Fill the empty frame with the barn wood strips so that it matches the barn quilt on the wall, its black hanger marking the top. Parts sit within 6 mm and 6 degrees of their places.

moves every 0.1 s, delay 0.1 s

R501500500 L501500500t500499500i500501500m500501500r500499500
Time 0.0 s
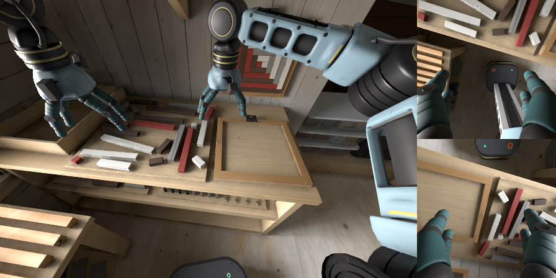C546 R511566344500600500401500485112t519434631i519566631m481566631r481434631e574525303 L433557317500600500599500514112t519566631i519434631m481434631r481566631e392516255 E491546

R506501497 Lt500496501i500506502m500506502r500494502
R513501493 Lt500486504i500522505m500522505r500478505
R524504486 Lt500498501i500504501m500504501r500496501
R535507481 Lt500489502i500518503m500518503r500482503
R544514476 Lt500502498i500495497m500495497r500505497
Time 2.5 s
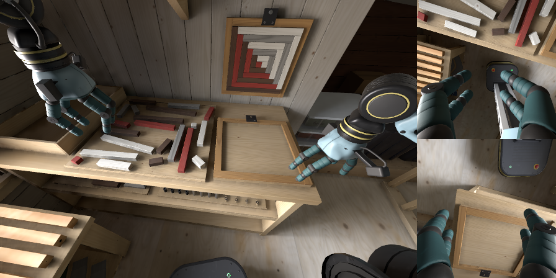C546 R577588306500600500401500485112t519434631i519566631m481566631r481434631e626555251 L432557317500600500599500514038t519527630i519473631m481473631r481527631e391516255 E491546

Li500497500r500503500
R501501501 L502500501
R502502501 Li500499500r500501500
L502501502
hold
R501501501
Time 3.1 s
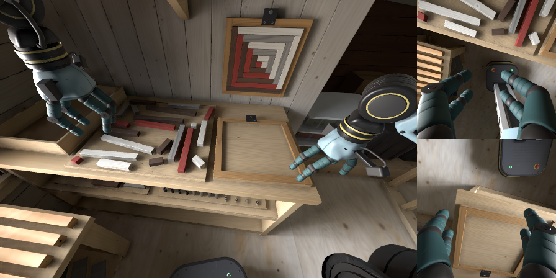C546 R577588306500600500401500486112t519434631i519566631m481566631r481434631e626555251 L433557317500600500599500514044t519530631i519470631m481470631r481530631e391516256 E491546

L501500501
hold
B500500499
B502502493
B505506483
B508510471
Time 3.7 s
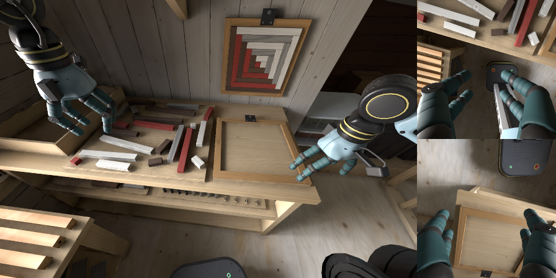C546 R577588306500600500401500486112t519434631i519566631m481566631r481434631e626555252 L432556318500600500599500514044t519530631i519470631m481470631r481531631e391516255 E491546

B511513459
B514516449
B518519439
B520521431
B522522424
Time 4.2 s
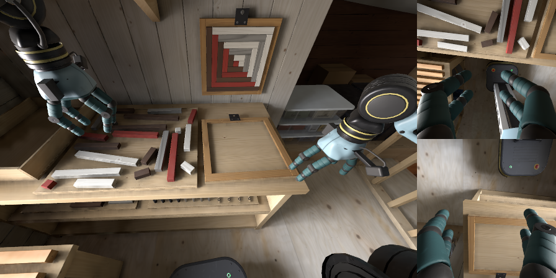C546 R577588306500600500401500486112t519434631i519566631m481566631r481434631e626555254 L432556318500600500599500514044t519530631i519470631m481470631r481531631e392516252 E491546

B523524420
B524525417
L502499498 B524525416
B524525417
B524524419
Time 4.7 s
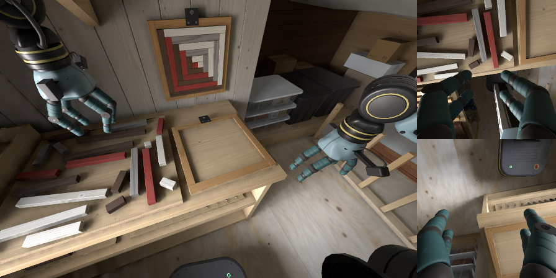C546 R577588306500600500401500486112t519434631i519566631m481566631r481434631e626555254 L432557317500600500599500514044t519530631i519470631m481470631r481531631e391516251 E491546

B522523424
B520522430
B517520438
B515517447
B512513457
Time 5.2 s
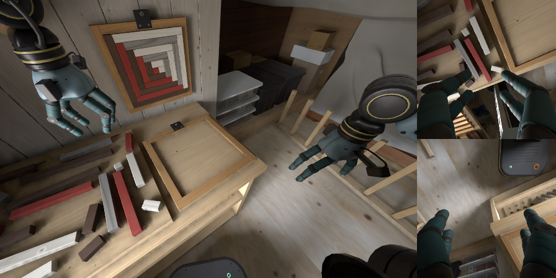C546 R577588305500600500401500486112t519434631i519566631m481566631r481434631e626555250 L432557317500600500599500514044t519530631i519470631m481470631r481531631e391516254 E491546

B509510468
B506506480
hold
hold
hold
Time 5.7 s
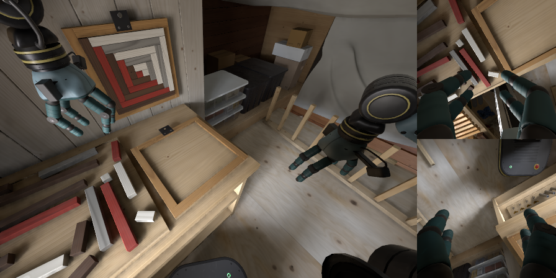C546 R577588305500600500401500486112t519434631i519566631m481566631r481434631e626555250 L432557317500600500599500514044t519530631i519470631m481470631r481531631e391516254 E491546

hold
hold
hold
E510502
E534507
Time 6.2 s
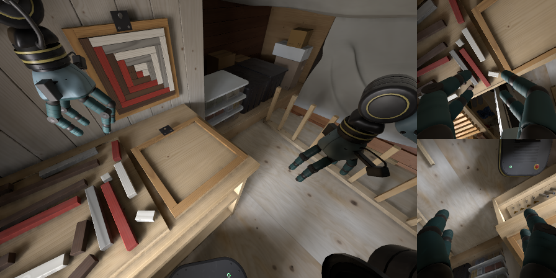C546 R578588305500600500401500486112t519434631i519566631m481566631r481434631e626555250 L433557317500600500599500514044t519530631i519470631m481470631r481531631e391516255 E492546

E568513
E602520
E625524
E632526
E620523
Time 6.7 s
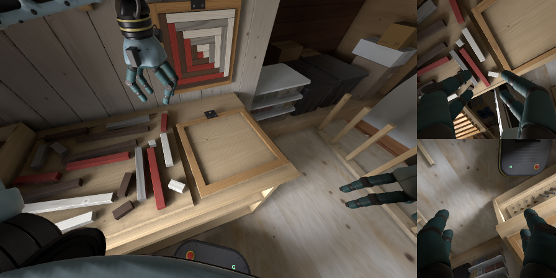C551 R601587268500600500404500527112t519434631i519566631m481566631r481434631e623553198 L474555338500600500596500473044t519530631i519470631m481470631r481531631e410514298 E515551

E592518
E555511
hold
hold
hold
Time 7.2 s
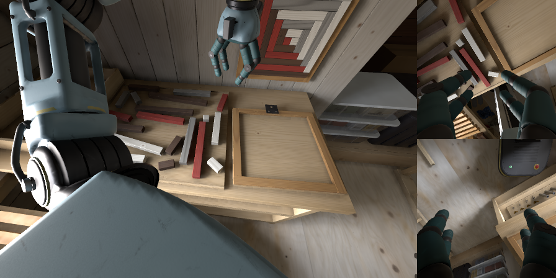C555 R608585228500600500421500562112t519434631i519566631m481566631r481434631e602552155 L517553341500600500579500438044t519530631i519470631m481470631r481531631e442512328 E538555

hold
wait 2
L494500505500498500500t500499500i500501500m500502500r500499500
L489501511500496500500t500493499i500510499m500510498r500490499
L485504517500491500500t500498500i500502500m500502500r500498500
L482507519500486500500t500492499i500511498m500511498r500489498
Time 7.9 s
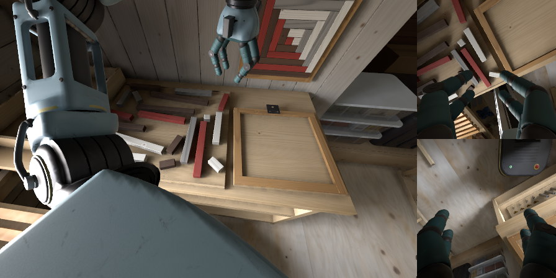C555 R608585228500600500421500562112t519434631i519566631m481566631r481434631e601552155 L515554343500600500580500440037t519526631i519474631m481474631r481526631e442513328 E538555

L480512522500481500500t500502500i500498500m500497500r500502500
L477516525500478500500
L476521527500476500500i500495501m500494501r500505501
L475525528501475500500
L475529528501475500500e485513501
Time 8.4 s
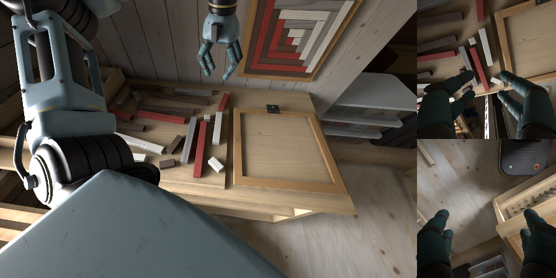C555 R608585228500600500421500562112t519434631i519566631m481566631r481434631e602552155 L506561354500600499595499469039t519528631i519473631m481472631r481527631e435519329 E538555

L475532527501475500500
L476534527500475500500
L476535527500475501500e488521504
L476536528500475501500e489524505
L475537528501475501500e489527505
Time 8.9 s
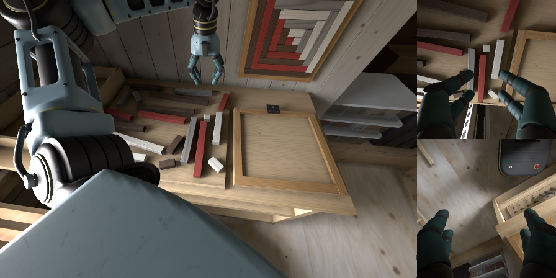C555 R608585228500600500421500562112t519434631i519566631m481566631r481434631e602552155 L496575366500600499600500505039t519528631i519473631m481472631r481527631e429526330 E538555

L475537527501475500500
L476537527501475500500
L476535527501475500500
L476533528501475500500e496516502
L476530528501475500500e497515502
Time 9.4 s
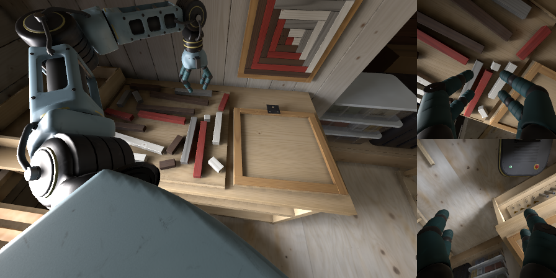C555 R608585228500600500421500562112t519434631i519566631m481566631r481434631e602552155 L488589377500600499593500536039t519528631i519473631m481472631r481527631e426533331 E538555

L476528528501475500500
L476527527501475500500
L476526527501475500500
L476527527501475500500
L476527528501475500500
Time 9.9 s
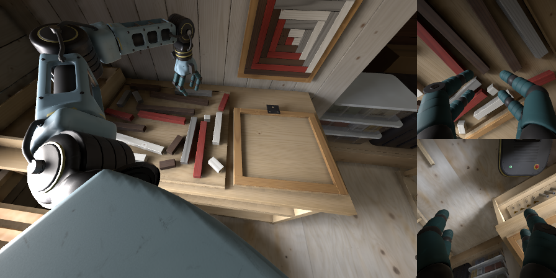C555 R608585228500600500421500562112t519434631i519566631m481566631r481434631e602552154 L477602390500600499572500570039t519528631i519473631m481472631r481528631e426539333 E538555

L477527528501475500500
L477527528501475500500
L477525528501475500500
L477523527501475500500
L479517525501478500500
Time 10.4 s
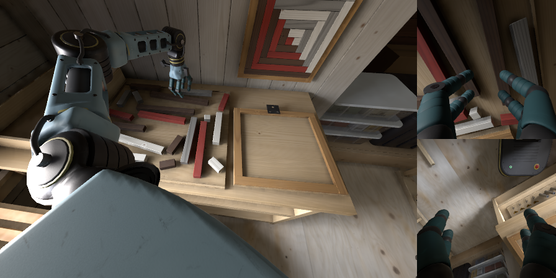C555 R608585228500600500421500562112t519434631i519566631m481566631r481434631e602552154 L468613400500600499545501589039t519528631i519473631m481472631r481528631e430542335 E538555

L482512521501481500500
L487506516501486500500
L491503512501490500500
L494500507
hold
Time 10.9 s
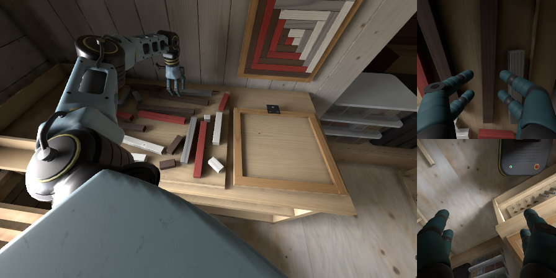C555 R608585228500600500421500562112t519434631i519566631m481566631r481434631e602552154 L461617408501600499523501597039t519528631i519473631m481472631r481528631e437546337 E538555

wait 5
L499499499
hold
hold
L498508499
L497516499
L497523499
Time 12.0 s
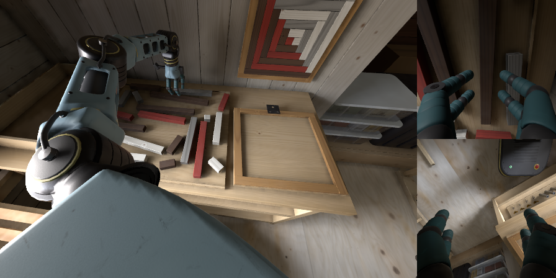C555 R608585228500600500421500562112t519434631i519566631m481566631r481434631e602552154 L461618409501600500523500597039t519528631i519473631m481472631r481528631e438547338 E538555

L498523499
L499521499
L500518498t500496500i500505500m500505500r500495500
L500512499
Lt500496500i500505500m500505500r500495500
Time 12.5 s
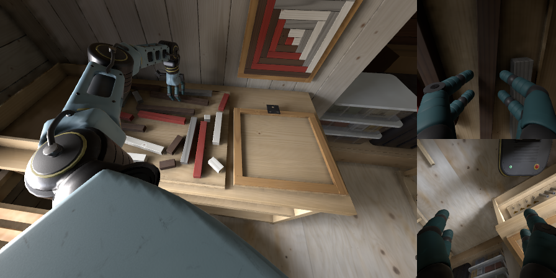C555 R608585228500600500421500562112t519434631i519566631m481566631r481434631e602552154 L460628409500600500523500597035t519526631i519475631m481474631r481526631e440551338 E538555

Lt500496500i500505500m500505500r500495500
Lt500496500i500505500m500505500r500495500
Lt500496500i500505500m500505500r500501500
Lt500498500i500504499m500504499r500496499
Lt500494498i500511496m500511496r500488496
L500500499t500489496i500518493m500518493r500480493
Lt500487495i500519492m500519492r500479492
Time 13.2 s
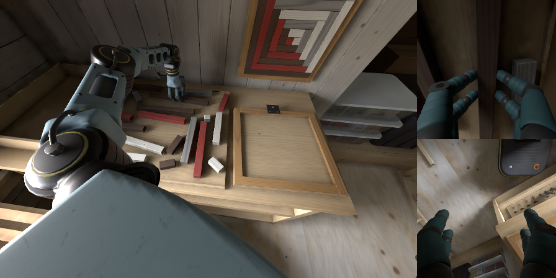C555 R608585228500600500421500562112t519434631i519566631m481566631r481434631e602552154 L460629409500600500523500597025t519521631i519480631m481480631r481521631e440551338 E538555

L500498499
L500490499
L501481498
L506470492
L514464484
L527467473
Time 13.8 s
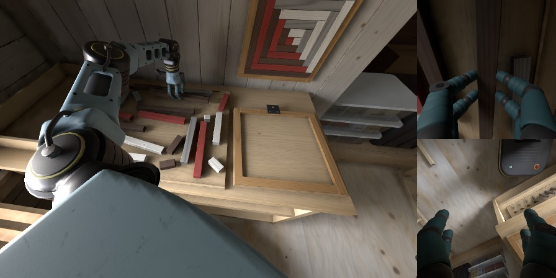C555 R608585228500600500421500562112t519434631i519566631m481566631r481434631e602552154 L461623408500600500523500597024t519521630i519480631m481480631r481520631e438549337 E538555

L538476462500499501500
L547487455
L550494451499498500500
L551497451
L551499450499498499500
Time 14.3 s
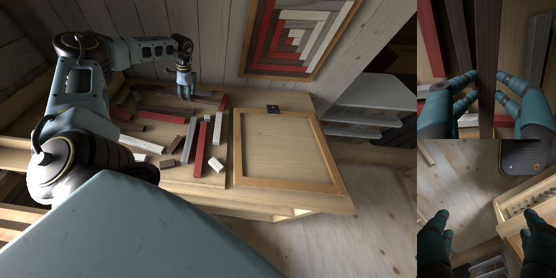C555 R608585228500600500421500562112t519434631i519566631m481566631r481434631e602552154 L478615392499600501521499598024t519521630i519480631m481480631r481520631e430543335 E538555

L551499450
L552499450499498500500e516492505
L552499450499498500500e520491506
L552500450e525490507
L551500450499498499500e527492507
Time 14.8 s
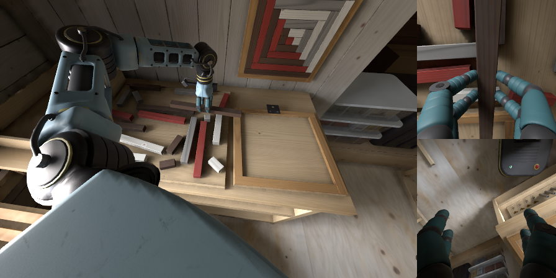C555 R608585228500600500421500562112t519434631i519566631m481566631r481434631e602552155 L499615372499600501519499598024t519521630i519480631m481480631r481520631e433541336 E538555

L551500450e531493507
L551500450499498499500e537494507
L551500450e542494506
L551499450500498499500
L551499450
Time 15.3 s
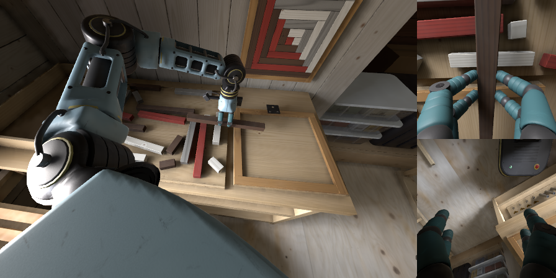C555 R608585228500600500421500562112t519434631i519566631m481566631r481434631e602552155 L522615350499600501516499599024t519521630i519480631m481480631r481520631e450537339 E538555

L551500450499498500500
L551500450
L551500451499498499500
L550500451e554498489
L550500451500498499500
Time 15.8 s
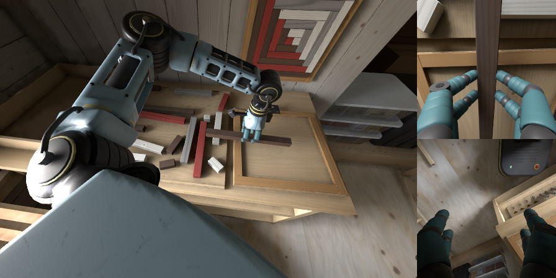C555 R608585228500600500421500562112t519434631i519566631m481566631r481434631e601552155 L541615332499600500514500599024t519521630i519480631m481480631r481520631e467536338 E538555

L550501450
L551504451500498499500
L550506452
L545507457
L537506462500499499500
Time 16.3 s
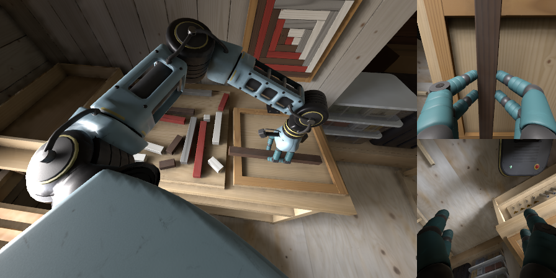C555 R608585228500600500421500562112t519434631i519566631m481566631r481434631e601552155 L563617311499600500511500599024t519521630i519480631m481480631r481520631e493538328 E538555

L528503471
L520501479
L512500488
hold
hold
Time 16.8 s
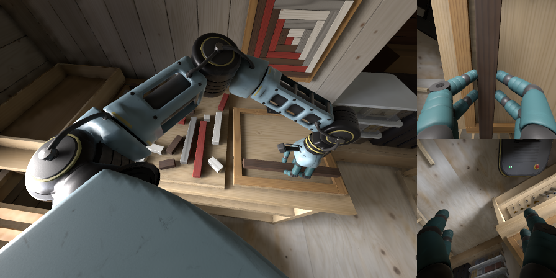C555 R608585228500600500421500562112t519434631i519566631m481566631r481434631e601552155 L572618302499600501511500599024t519521630i519480631m481480631r481520631e501540322 E538555

hold
hold
hold
hold
L498499501
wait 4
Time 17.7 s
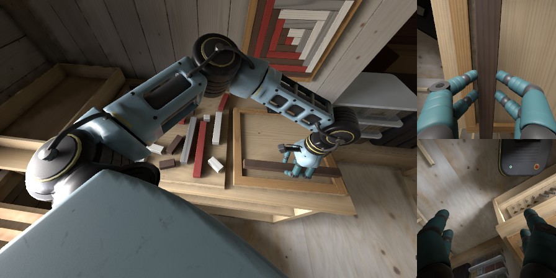C555 R608585228500600500421500562112t519434631i519566631m481566631r481434631e601552155 L572618302500600500511500599024t519521630i519480631m481480631r481520631e502541322 E538555

L500506500499499498500
L501512500499499496500
L501517501
L499516500
L497511500
L495506500
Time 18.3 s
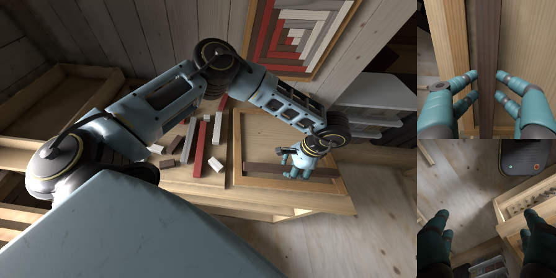C555 R608585228500600500421500562112t519434631i519566631m481566631r481434631e601552155 L573623302503600500510500600024t519521630i519480631m481480631r481520631e501543322 E538555

L496505500500500501500
L497505500500500502500
L498507499
L499506500500500502500
L499504500
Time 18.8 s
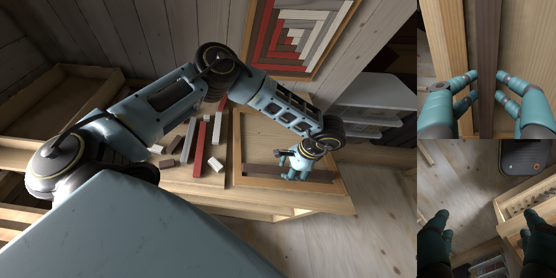C555 R608585228500600500421500562112t519434631i519566631m481566631r481434631e601552155 L572626302501600499510500600024t519521630i519481631m481480631r481520631e502545322 E538555

hold
hold
hold
L498500501t500492498i500514495m500514495r500485495
L499500502499500500500t500497500i500505499m500505499r500495499
L499498502492500501500t500501500i500499500m500499500r500501500
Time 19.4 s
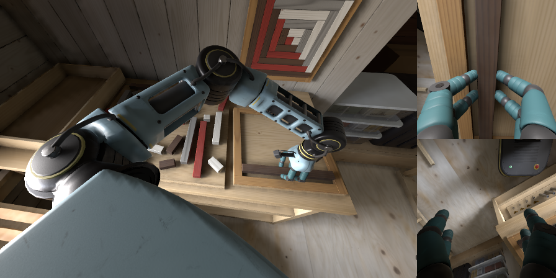C555 R608585228500600500421500562112t519434631i519566631m481566631r481434631e601552155 L572627303500600499510501600024t519521630i519480631m481480631r481520631e503546322 E538555

L499497501486500502500t500503500i500497500m500497500r500503500
L498497496486500501500r500503500
L498498490
L497499486497500500500
L497499486
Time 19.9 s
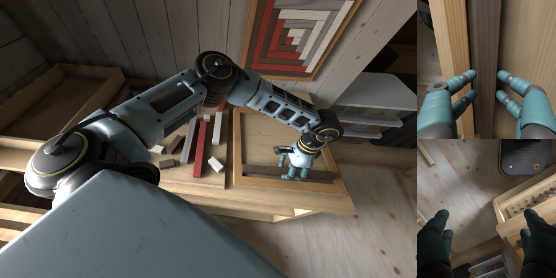C555 R608585228500600500421500562112t519434631i519566631m481566631r481434631e601552154 L572626301499599486510514598031t519524631i519477631m481477631r481524631e501549323 E538555

L498499490
L498499493
hold
hold
hold
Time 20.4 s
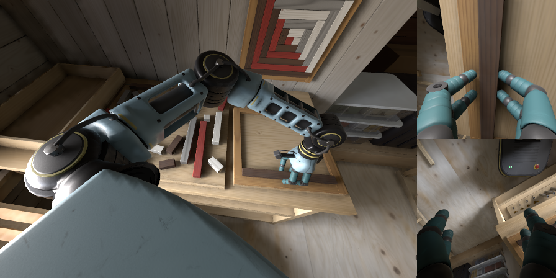C555 R608585228500600500421500562112t519434631i519566631m481566631r481434631e601552155 L572626298498599486509514599032t519525631i519477631m481477631r481525631e502548323 E538555

L499499500t500499499
L499496502t500498499r500498499
L499489503r500497499
L497481504
L487475509502500500500r500499500
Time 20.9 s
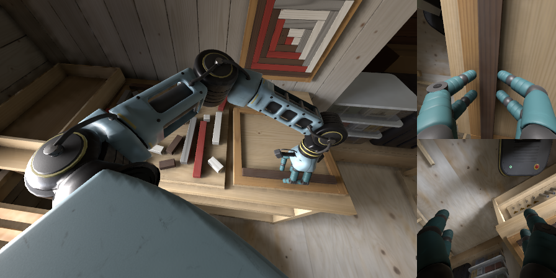C555 R608585228500600500421500562112t519434631i519566631m481566631r481434631e601552155 L572624298498599486510514598031t519524630i519477631m481477631r481524630e501548323 E538555

L475475516504500500500t500500501i500498500m500498500r500501501
L461480525505500499500t500501501r500502501
L451488532506500499500
L445494537507500500500t500501500i500499500
L442498539507500500500t500501500e449484521
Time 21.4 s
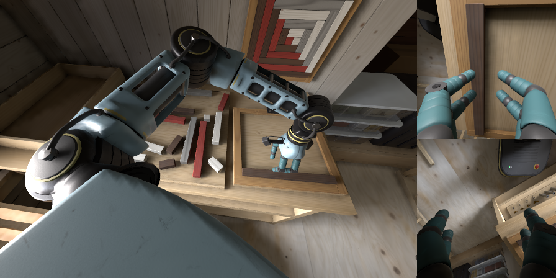C555 R608585228500600500421500562112t519434631i519566631m481566631r481434631e601552155 L557616309500600493510507599033t519525631i519475631m481475631r481525631e486539332 E538555

L442499539506501501500e448485517
L442500538505501500500e446489514
L442500538
L441500539502500501500
L441500539
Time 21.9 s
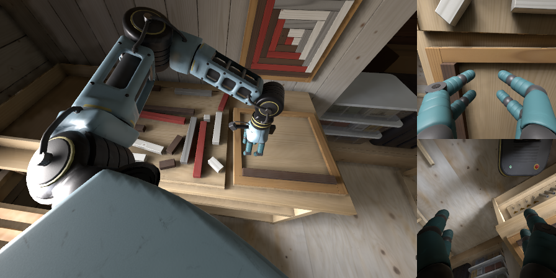C555 R608585228500600500421500562112t519434631i519566631m481566631r481434631e601552155 L534616325501600500510500599034t519525631i519475631m481475631r481525631e463535338 E538555

L441500540
L441501539500501501500
L442500539
L442500539
L442500539
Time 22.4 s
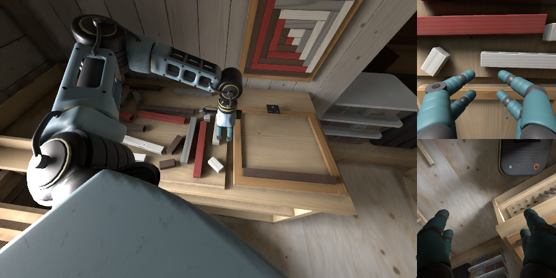C555 R608585228500600500421500562112t519434631i519566631m481566631r481434631e601552155 L513616340501600500511500599034t519525631i519475631m481475631r481525631e442537338 E538555

L442501539
L442501539
L441501539
L441500539
L441500539
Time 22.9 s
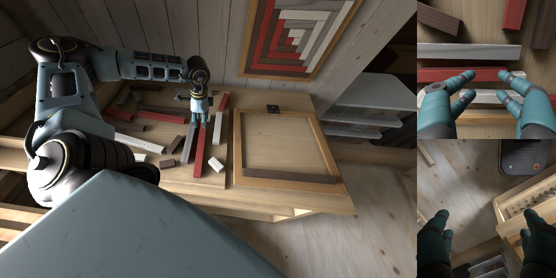C555 R608585228500600500421500562112t519434631i519566631m481566631r481434631e602552155 L490616356501600499511500599034t519525631i519475631m481475631r481525631e422543331 E538555

L442500539501501501500
L442500539
L442501539
L442502539
L443503538
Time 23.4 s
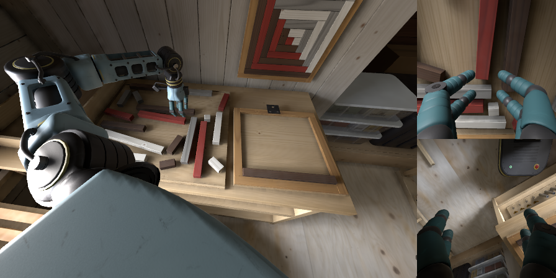C555 R608585228500600500421500562112t519434631i519566631m481566631r481434631e602552155 L467616372501600500512500599034t519525631i519475631m481475631r481525631e410549323 E538555

L448503534
L455503529
L465501523
L475501516
L485500509
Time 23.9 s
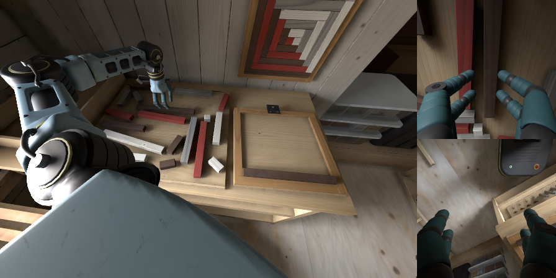C555 R608585228500600500421500562112t519434631i519566631m481566631r481434631e602552155 L448618385501600500512500599034t519525631i519475631m481475631r481525631e409550321 E538555

hold
L497499501
hold
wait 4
L501499498
hold
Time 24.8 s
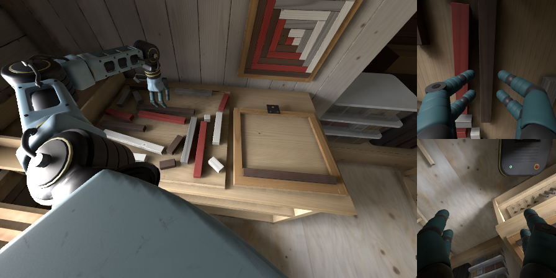C555 R608585228500600500421500562112t519434631i519566631m481566631r481434631e602552155 L446618387500600500512500599034t519525631i519475631m481475631r481525631e409550321 E538555

hold
hold
L500508499t500502500i500498500m500498500r500502500
L499517500
L499522500
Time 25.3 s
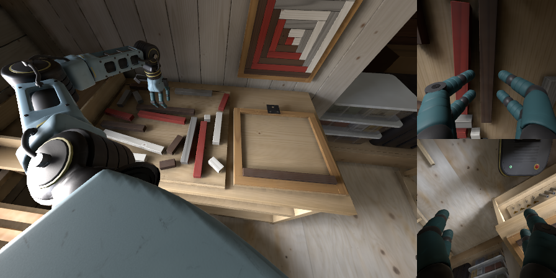C555 R608585228500600500421500562112t519434631i519566631m481566631r481434631e602552155 L446619387500600500512500599036t519526631i519474631m481474631r481526631e409550321 E538555

L499522499
L500520499
L500517499t500496500i500505500m500505500r500495500
L500512499
L499507499500500500500t500496500r500495500
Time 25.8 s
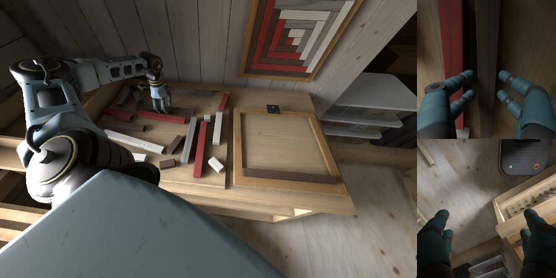C555 R608585228500600500421500562112t519434631i519566631m481566631r481434631e602552155 L446628387500600500512500599034t519525631i519475631m481475631r481525631e410550323 E538555

Lt500496500i500505500m500505500r500495500
Lt500496500m500505500r500499500
L500499499t500501500i500501500m500502500
Lt500496499i500507498m500507498r500491497
Lt500491497i500514495m500514495r500483494
Lt500487496i500519493m500519493r500478492
L500494499m500519493
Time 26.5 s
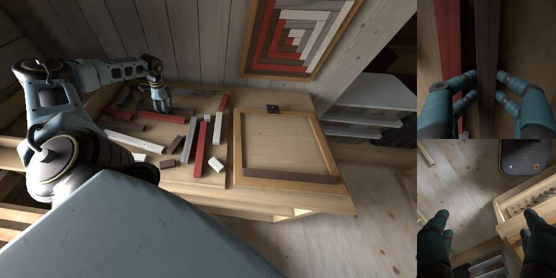C555 R608585228500600500421500562112t519434631i519566631m481566631r481434631e602552155 L446629387500600500512500599025t519521630i519480631m481480631r481521631e411551323 E538555

L500486499r500480493
L500475499
L500465499
L500463499
L500467499
